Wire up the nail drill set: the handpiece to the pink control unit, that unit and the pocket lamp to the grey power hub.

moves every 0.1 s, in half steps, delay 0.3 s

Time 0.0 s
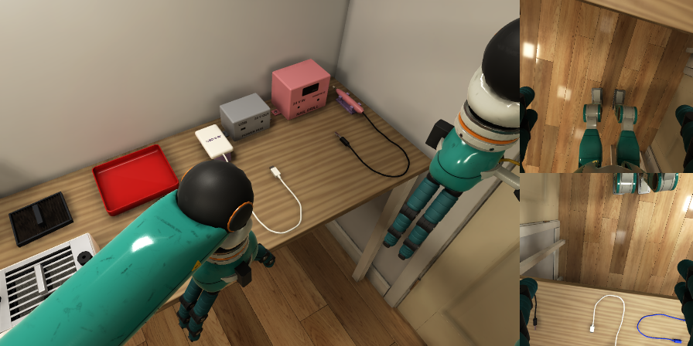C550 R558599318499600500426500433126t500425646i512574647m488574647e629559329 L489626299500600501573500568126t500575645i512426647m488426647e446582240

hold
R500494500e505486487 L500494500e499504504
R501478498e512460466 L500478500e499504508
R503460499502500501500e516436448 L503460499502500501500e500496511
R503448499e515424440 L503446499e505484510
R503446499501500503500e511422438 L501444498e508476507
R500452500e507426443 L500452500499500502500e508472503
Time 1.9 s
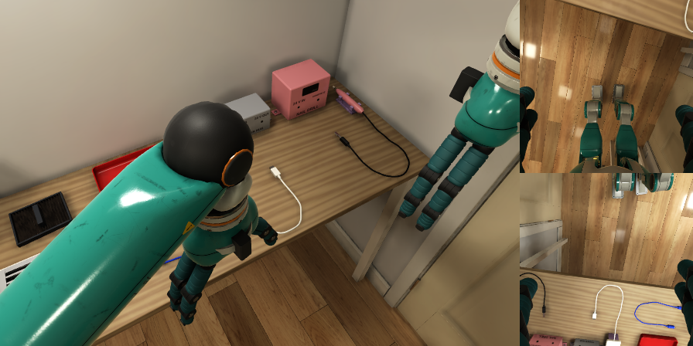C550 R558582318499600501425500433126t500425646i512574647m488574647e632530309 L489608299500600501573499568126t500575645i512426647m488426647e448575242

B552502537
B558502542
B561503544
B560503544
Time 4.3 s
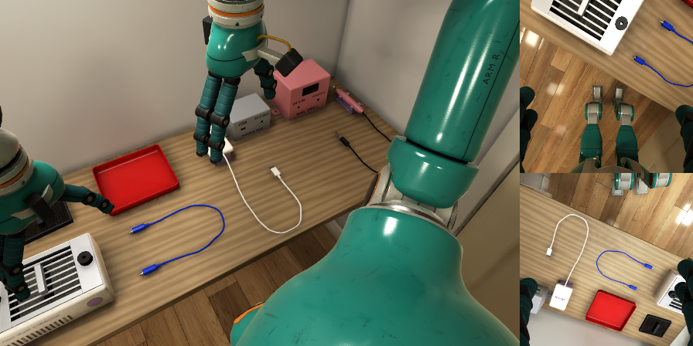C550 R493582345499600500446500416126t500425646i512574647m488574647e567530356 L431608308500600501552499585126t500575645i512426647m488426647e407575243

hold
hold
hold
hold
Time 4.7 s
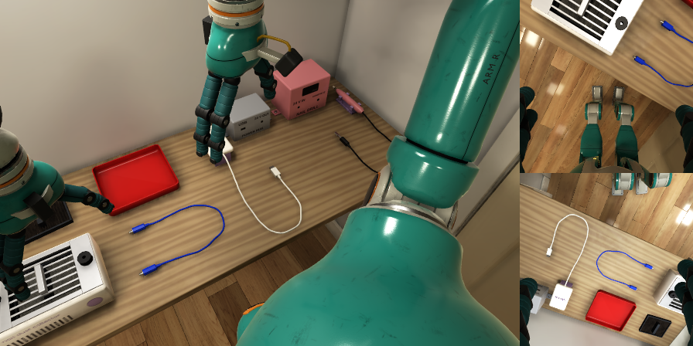C550 R493582345499600500446500416126t500425646i512574647m488574647e567530356 L431608308500600501552499585126t500575645i512426647m488426647e407575243

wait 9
R508510510500502500500t500503500i500497500m500497500e505514522
R518520522500504500500t500512500i500489500m500489500e513532546
R532534542500508500500i500488500m500488500e521556570
R543546556500512500500t500510499i500489499m500489499e534574579
R553554567500514500500t500507499i500490499m500490499
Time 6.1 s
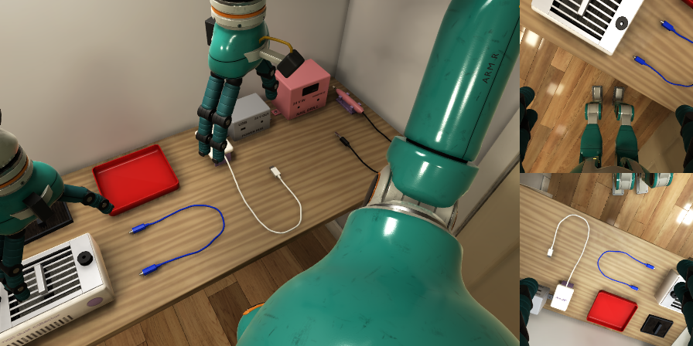C550 R494583346499600500445500417126t500427646i512572647m488572647e567531358 L431608308500600501552499585126t500575645i512426647m488426647e407575243

R556556570500514500500t500506500i500489500m500489500
R553556565500514498500t500506500i500488500m500488500
R548554562500512498500t500506500i500487498m500487498e497662587
R539546554500510498500t500507500i500488494m500488494e495638558
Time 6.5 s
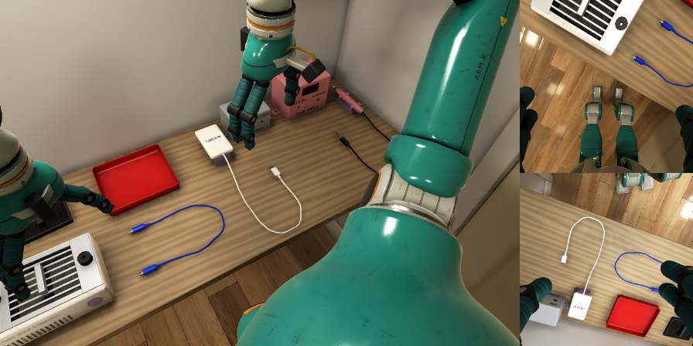C550 R504594359499600500437499422099t500440645i512556646m488556646e574547374 L431608308500600501552499585126t500575645i512426647m488426647e407575243

R532536542500510498500t500508500i500487488m500487488e516582520
R528528533502508498500t500509499i500488486m500488486e529536496
R524526530502506498500t500509496i500489490m500489490e535522491
R527530535502506498500t500510492i500490495m500490495e537522488
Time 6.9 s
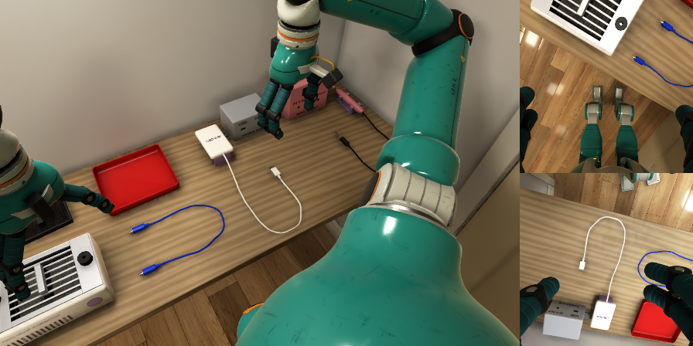C550 R513605371499600499431498428076t500448646i512540643m488540643e576579391 L431608309500600501552499585126t500575645i512426647m488426647e407576243

R536540549500510500500t500510488i500498498m500498498e549534482
R547554564500512500500t500512488i500496500m500496500e560550476
R552558571500514500500t500510492e564548471
R554560571500516498500t500508496i500497500m500497500e563530465
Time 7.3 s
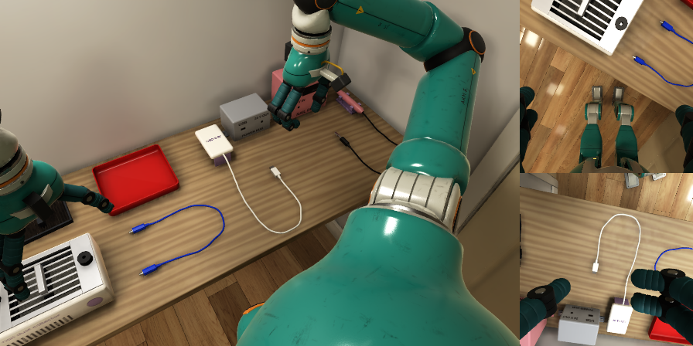C550 R520611378499600500427500432050t500460640i512527631m488527631e584586390 L431608308500600501552499585126t500575645i512426647m488426647e407575242

R554562571502516500500t500506499e562512458
R554562571502514500500t500498502i500496498m500496498e558498458
R554560571502514500500t500502500i500499500m500499500e547484461
R554562573500516500500e535484469
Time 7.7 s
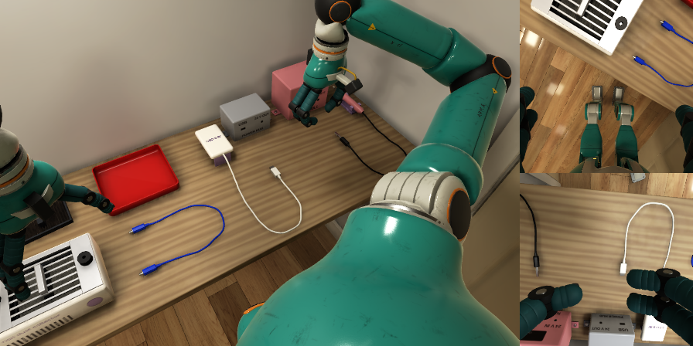C550 R532624393500600499419499441035t500472630i512524631m488524631e597595383 L431608308500600501552499585126t500575645i512426647m488426647e407575242

R554562573500516500500i500502501m500502501e526498477
R552560571502514500500i500501500m500501500
R546552561502512500500
R536542551502510500500
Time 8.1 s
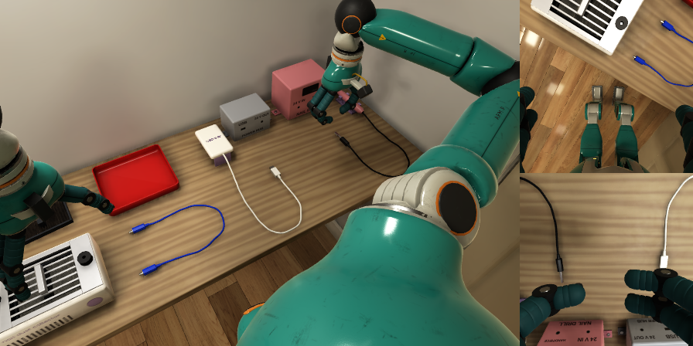C550 R544637409500600499413499451032t500474630i512523630m488523630e607593375 L431608308500600501552499585126t500575645i512426647m488426647e407576243

R523528534502508498500
R515516518
hold
hold
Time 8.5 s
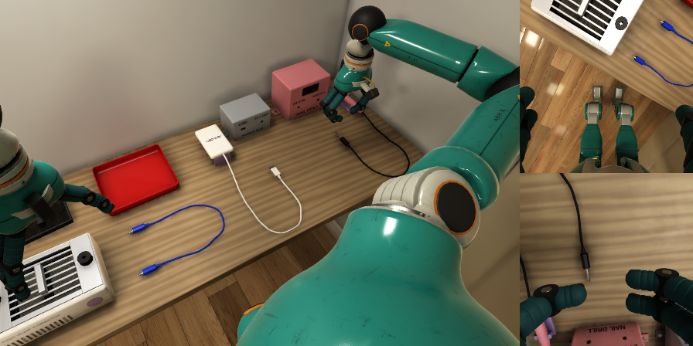C550 R553648421500600499409499458032t500475630i512524630m488524630e610595373 L431608308500600501552499585126t500575645i512426647m488426647e407576243

hold
R500500500
R502504500
R507522504500498500500
R513544505500496500500
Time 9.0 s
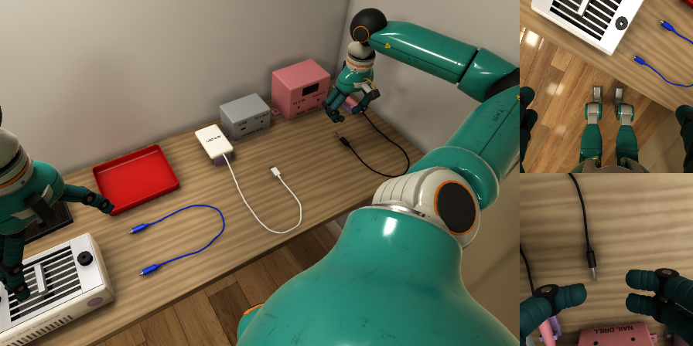C550 R555649422500600500409500459032t500475630i512524630m488524630e610595373 L431608308500600501552499585126t500575645i512426647m488426647e407576243

R519566508500494502500
R524580511500492502500
R523570509500492500500
R515548505502494500500
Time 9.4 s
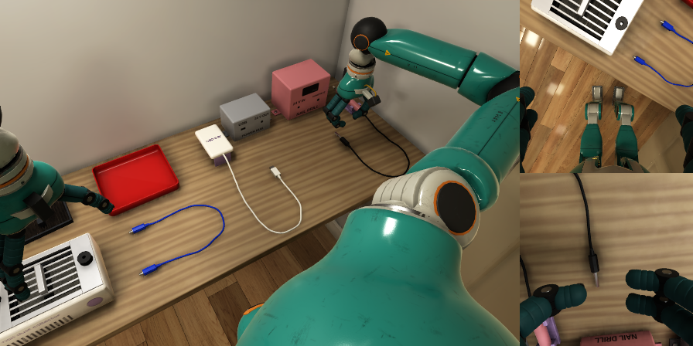C550 R557655423500600500410500457032t500475630i512524630m488524630e610596372 L431608308500600501552499585126t500575645i512426647m488426647e407576243

R508524502
hold
hold
hold
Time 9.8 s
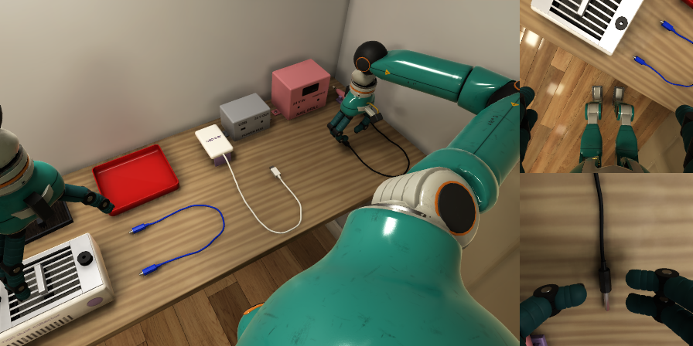C550 R561669424500600500412499453032t500475630i512524630m488524630e612600371 L431608308500600501552499585126t500575645i512426647m488426647e407576243

R499520504498498498500
R498538508
R499542506
R500534502
R500526500
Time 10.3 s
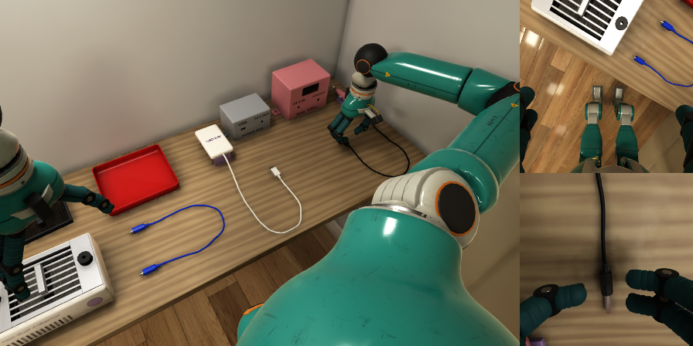C550 R561671425500600500412500452032t500475630i512524630m488524630e611601372 L431608308500600501552499585126t500575645i512426647m488426647e407576243

R500518500
R500510500
R500504500
hold
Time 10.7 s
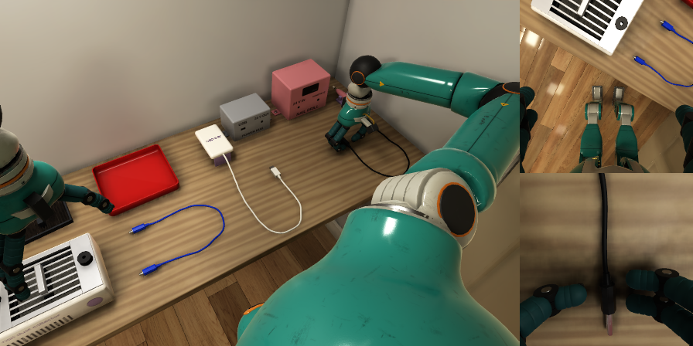C550 R561678425501600499412500452032t500475630i512524630m488524630e610602373 L431608308500600501552499585126t500575645i512426647m488426647e407576243

hold
Rt500502500i500499500m500499500
R500500500t500508497i500494498m500494498
Rt500514493i500489495m500489495
Rt500518490i500485493m500485493
R500498498t500514493i500488495m500488495
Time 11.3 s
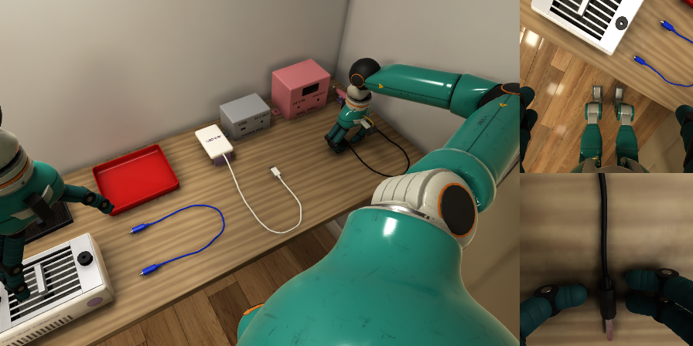C550 R560679425500600500412500452030t500476629i512523630m488523630e610603373 L431608308500600501552499585126t500575645i512426647m488426647e407576243

R500496498t500509498i500491498m500491498
Rt500509497i500492498m500489496
Rt500511495i500490497m500487495
Rt500513492i500489496m500486494
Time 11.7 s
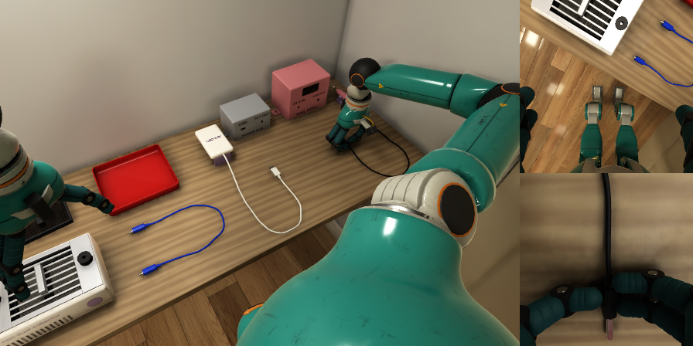C550 R560679425500600499412500452008t500488624i512512626m488515627e610603373 L431608308500600501552499585126t500575645i512426647m488426647e407576243

Rt500515491m500486494
R502498500t500515490i500489495m500485494
R502482500t500516489i500488494m500485493
R499464504m500484492
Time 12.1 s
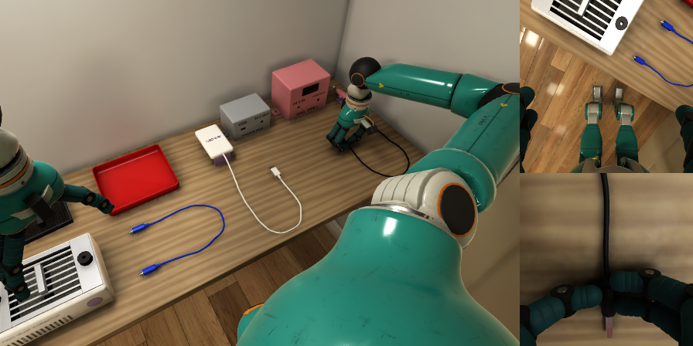C550 R560678425500600499412500452007t500488627i512511628m488513628e610603373 L431608308500600501552499585126t500575645i512426647m488426647e407576243

R492452517500498500500
R489452532500496500500
R483466560500494500500t500517487
R476484581500492500500
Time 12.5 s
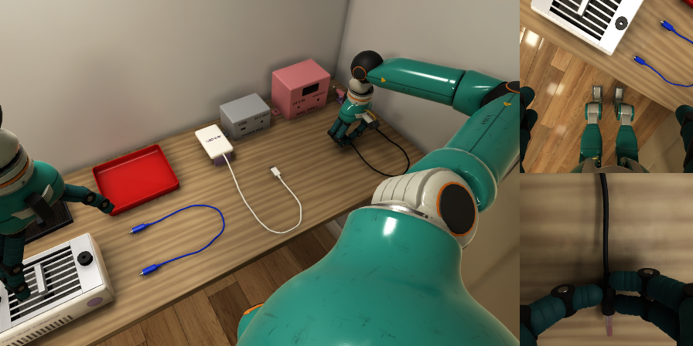C550 R561673426500600499412500452006t500488628i512510629m488513630e610601373 L431608308500600501552499585126t500575645i512426647m488426647e407576243

R476496581
R480502565502496500500
R482510545
R484514533
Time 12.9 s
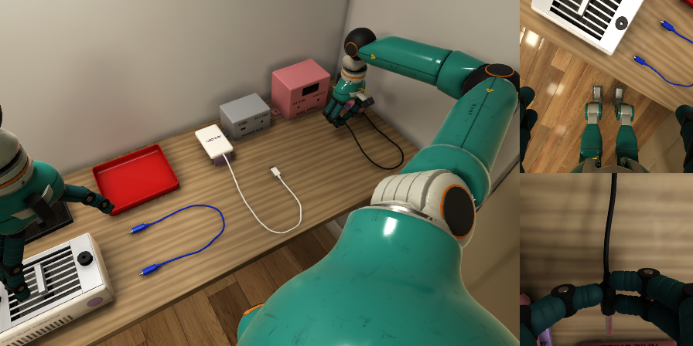C550 R557667439500600499415500448006t500488628i512510629m488513630e602598380 L431608308500600501552499585126t500575645i512426647m488426647e407576243

R492510519502500498500
hold
hold
R500500500
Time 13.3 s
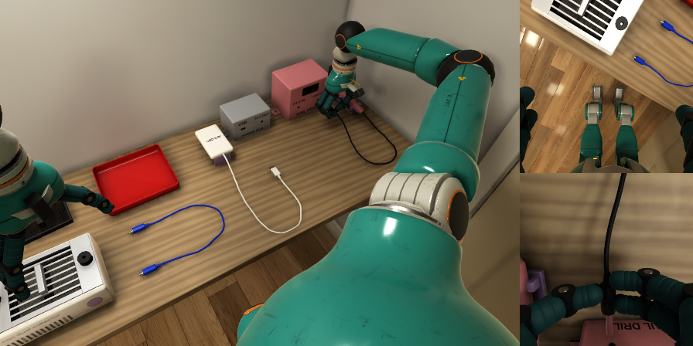C550 R553670449500600499416500446006t500488628i512510630m488513630e592595387 L431608308500600501552499585126t500575645i512426647m488426647e407576243

hold
hold
R496500501500504502500
R490498500500506502500
R489498506
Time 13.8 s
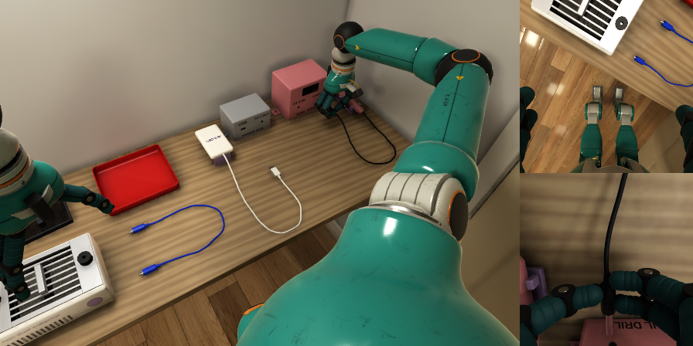C550 R553670449501600500416500446006t500488628i512510630m488513630e591595387 L431608308500600501552499585126t500575645i512426647m488426647e407576243

R489498514502502500500
R492500517
R493500513
R494498511
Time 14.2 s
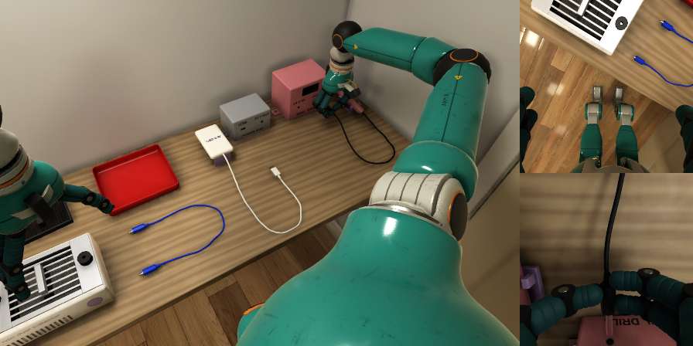C550 R551670449500600500414500449006t500488628i512510630m488513630e590595388 L431608308500600501552499585126t500575645i512426647m488426647e407576243

R494498509
R496498507
hold
hold
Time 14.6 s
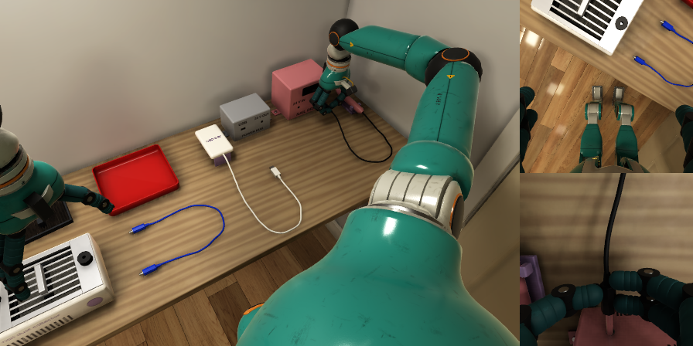C550 R549670452500600500414500449006t500489628i512511629m488513630e587596389 L431608308500600501552499585126t500575645i512426647m488426647e407576243

hold
R496500509
R492500517
R491498521
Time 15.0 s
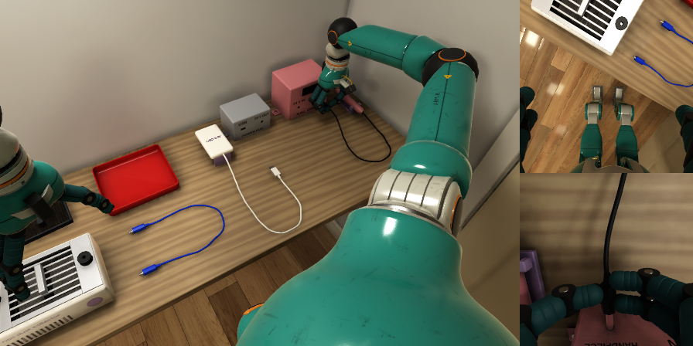C550 R549670453500600500414500449006t500489628i512511629m488513631e586596390 L431608308500600501552499585126t500575645i512426647m488426647e407576243

R489498524
R489498524
R488496528
Rt500515489i500486491
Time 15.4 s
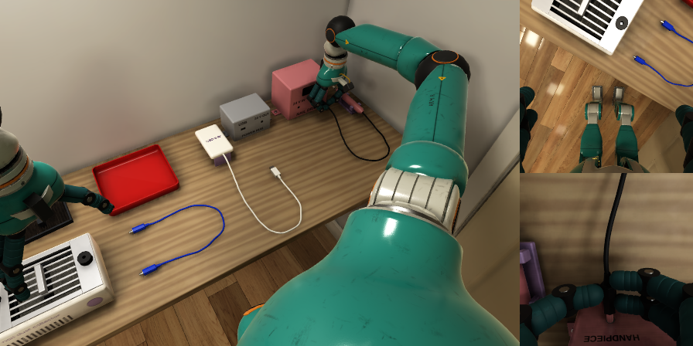C550 R548670455500600499414500449006t500489628i512511630m488514631e584598391 L431608308500600501552499585126t500575645i512426647m488426647e407576243

hold
R495494511502502500500
hold
R498496510
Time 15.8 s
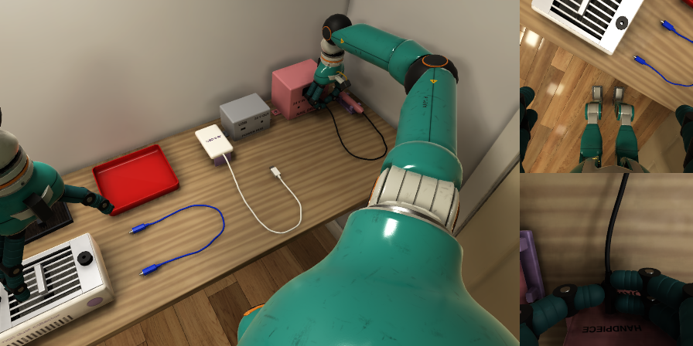C550 R546670458500600499414500448006t500490628i512511631m488514631e580601393 L431608308500600501552499585126t500575645i512426647m488426647e407576243

hold
R502496502
R505496497
hold
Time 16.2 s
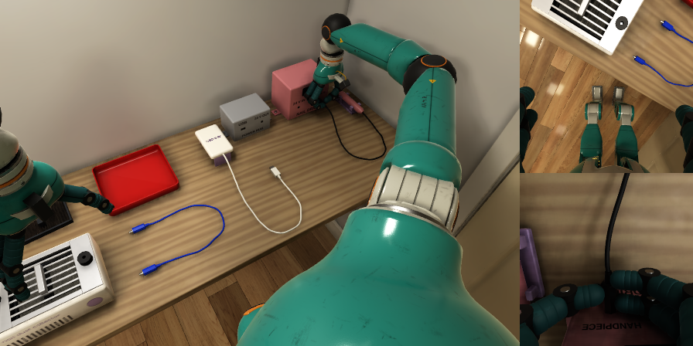C550 R546670458500600499414500449006t500490628i512511631m488514631e579601393 L431608308500600501552499585126t500575645i512426647m488426647e407576243

hold
hold
R502496500t500508495i500493496m500491496
R502496502t500500499i500499500m500499500
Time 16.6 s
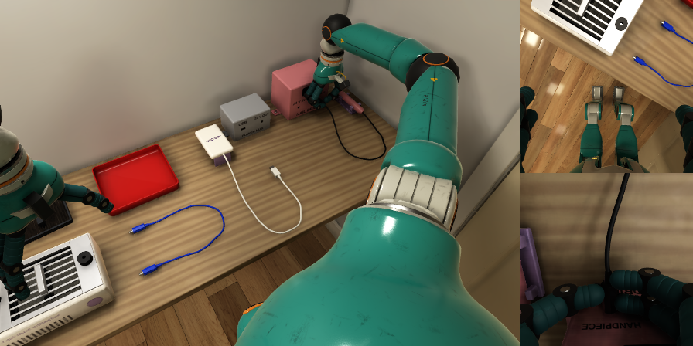C550 R546670458500600500414500449006t500490628i512511631m488514631e581600392 L431608309500600501552499585126t500575645i512426647m488426647e407576243

R501496504t500498500i500502500m500501500
Rt500497500i500503500m500503500
Rt500495500i500504499m500504499
Rt500491500i500508499m500507499
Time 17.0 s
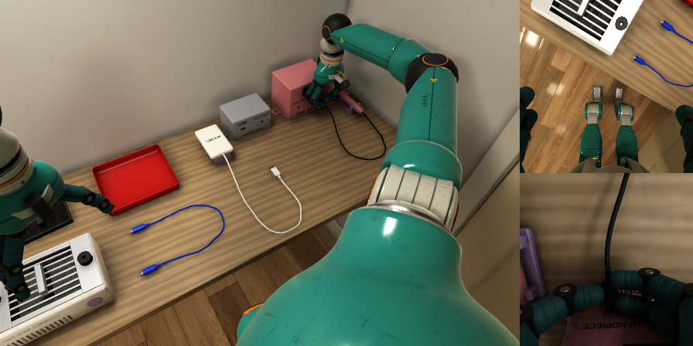C550 R546670458500600500414500449007t500489629i512512631m488514632e580601392 L431608308500600501552499585126t500575645i512426647m488426647e407576243

Rt500492501i500508500m500507499
Ri500508500m500504499
Ri500503500m500499500
Ri500499500
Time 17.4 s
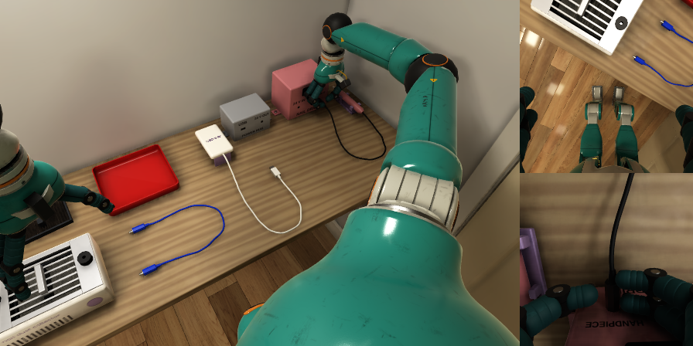C550 R546670458500600500414500449019t500483628i512517630m488520631e580601393 L431608308500600501552499585126t500575645i512426647m488426647e407576243

Ri500498500
R500502498
hold
hold
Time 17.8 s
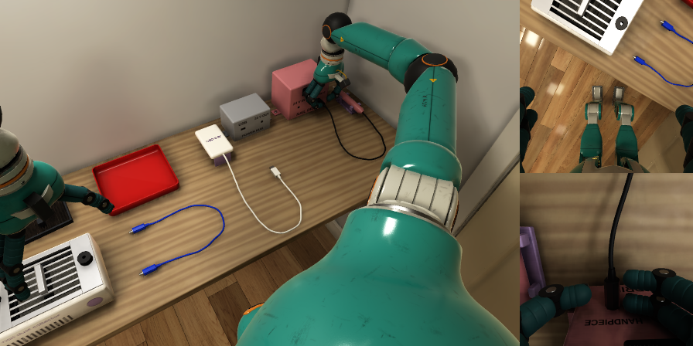C550 R546670459500600500414500449025t500479629i512521630m488521631e580601393 L431608308500600501552499585126t500575645i512426647m488426647e407576243

hold
R509482488
R513468470500498500500t500496500i500504500m500504500
R495464450500492500500e537456479
R471468434498484500500e535478481
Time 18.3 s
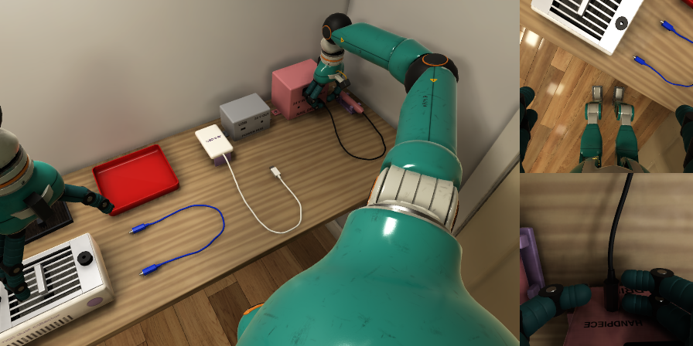C550 R546670458500600500414500449024t500479629i512520630m488520631e580601393 L431608308500600501552499585126t500575645i512426647m488426647e407576243

R448480429498476500500e523488487
R429496429498472500500
R421500431498470500500
R419500431498468502500
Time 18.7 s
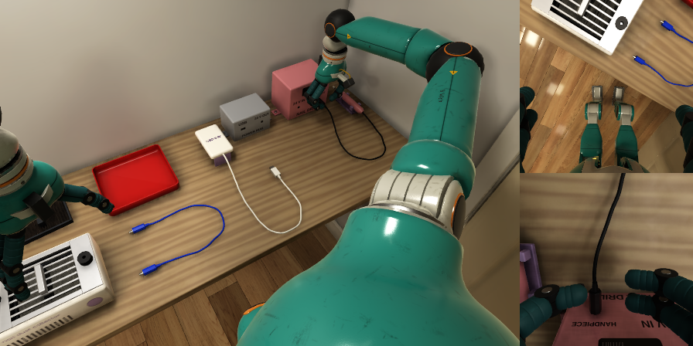C550 R545663449500600500417500444031t500475630i512524631m488524631e587592389 L431608308500600501552499585126t500575645i512426647m488426647e407575242

R419500431500468502500
R423500432500470500500
R433498440498474500500e463468510
R445498451498478502500e483516511
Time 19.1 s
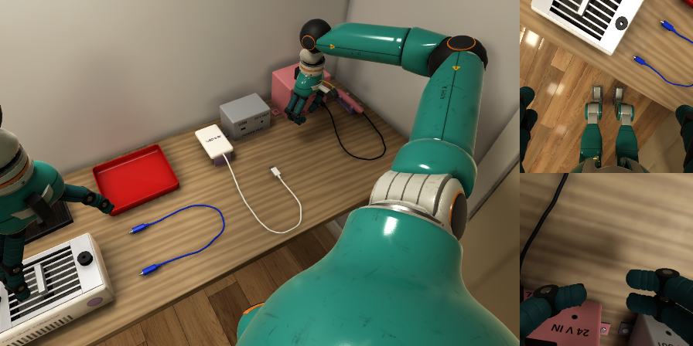C550 R528662434500600500432500427032t500475629i512524631m488524631e586589389 L431608308500600501552499585126t500575645i512426647m488426647e407575243

R447500454498478502500e491554514
R436502447500474502500
R423500438500472500500
R418500433500470500500
